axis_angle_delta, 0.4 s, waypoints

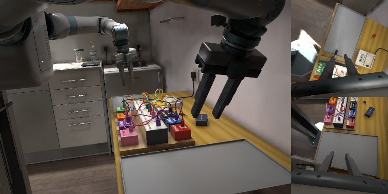R 561 -374 211, -18 39 -90, 98 4 -18, 46. L 439 309 165, 9 19 -98, 87 46 17, 37. Base. Camera 334 -862 400, 16 95 -26, 98 -18 -6

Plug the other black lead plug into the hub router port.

right position: 0.0 0.0 0.0
left position: -0.3 0.3 -10.0; rotation: 0.43 0.23 -0.87 32.6; gripper: 4.5
base: 0.0 0.0 0.0
